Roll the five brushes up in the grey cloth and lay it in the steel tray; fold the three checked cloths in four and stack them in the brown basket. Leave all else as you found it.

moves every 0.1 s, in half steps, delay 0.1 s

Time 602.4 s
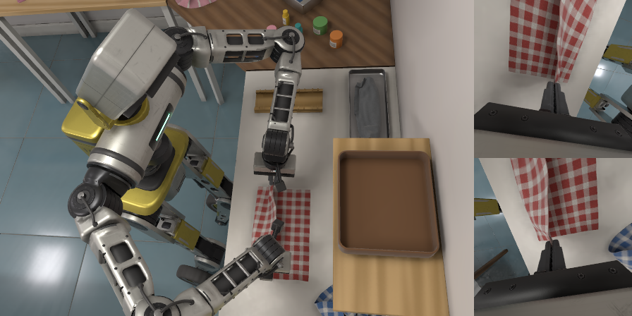C561 R474790313489599506599512491002e431701268 L480790375488599496401488510002e496728449

R537518494 L537516494500500496500
R536518495498500496500 L536518495500500496500
R534520496500500496500e519508515 L534522496
R532524497500500496500 L532526497500500496500
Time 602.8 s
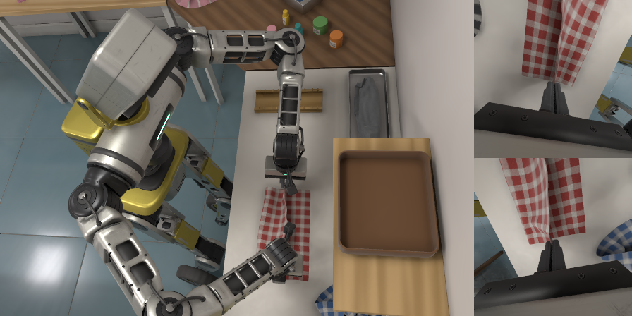C561 R483795311492599506599509491002e436704272 L489795374491599496401491510002e496729448

R531526495500500496500 L532526497e501502493
R529528496500500496500 L529526496498500496500e501500493
R525526496 L528524497498500496500
R521524498499500498500 L524524499
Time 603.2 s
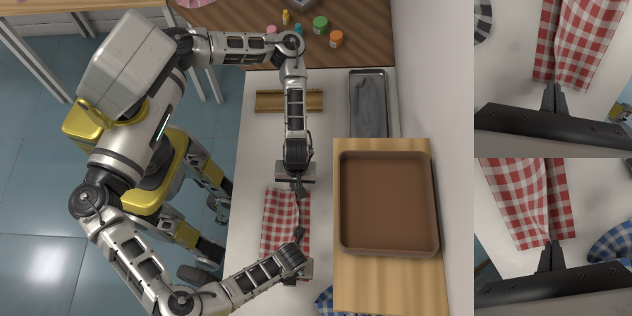C561 R489800311494600506599506491002e440709275 L495800373494600495401494510002e496730446

R520520499498502496500 L520522499501502497500
R517518498 L517520498
R514516497 L515518499499502498500
R512516501501500497500 L513516500499500498500
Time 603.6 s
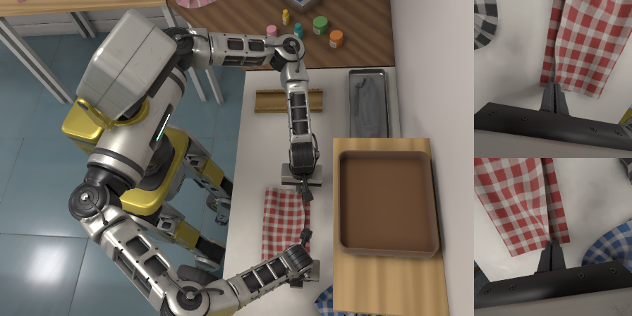C561 R493804310496600505599505490002e441711277 L499804373495600495401495510002e496731445

R510512502 L511512499
R506508499 L508506498
hold
R502504499
